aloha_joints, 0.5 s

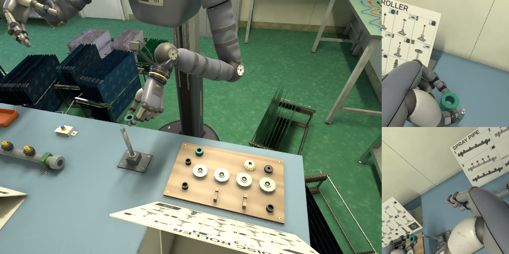R joints 46 41 -21 122 -110 78 -86, 510 -100 436, -1 90 -44, 93 -15 -33, 96, tips 15 -12 123, 21 106 124, 4 106 125, -13 107 122, -28 104 102. L joints 4 23 -14 128 -2 -73 89, 532 202 216, 54 -48 -69, -66 -75 0, 15, tips 15 -24 124, 16 -63 126, 7 -45 62, -10 -43 56, -22 -42 51. Torso joints 852. Base. Camera 840 617 676, -57 -38 -73, -51 86 -4
[0.063, 0.396, -0.245, 2.231, -0.031, -1.283, 1.562, 0.16, 0.015, -0.024, 0.124, 0.016, -0.063, 0.126, 0.007, -0.045, 0.062, -0.010, -0.043, 0.056, -0.022, -0.042, 0.051, 0.798, 0.723, -0.373, 2.132, -1.917, 1.358, -1.493, 1.00, 0.015, -0.012, 0.123, 0.021, 0.106, 0.124, 0.004, 0.106, 0.125, -0.013, 0.107, 0.122, -0.028, 0.104, 0.102, 0.852, 0.000, 0.000, 0.000]

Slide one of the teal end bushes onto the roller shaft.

[0.130, 0.348, -0.307, 2.156, -0.037, -1.257, 1.535, 0.00, 0.017, -0.043, 0.119, 0.018, -0.046, 0.120, 0.007, -0.045, 0.062, -0.010, -0.042, 0.056, -0.021, -0.041, 0.051, 0.798, 0.723, -0.372, 2.132, -1.916, 1.357, -1.494, 1.00, 0.015, -0.012, 0.123, 0.021, 0.106, 0.124, 0.004, 0.106, 0.125, -0.013, 0.107, 0.122, -0.028, 0.104, 0.102, 0.852, 0.000, 0.000, 0.000]
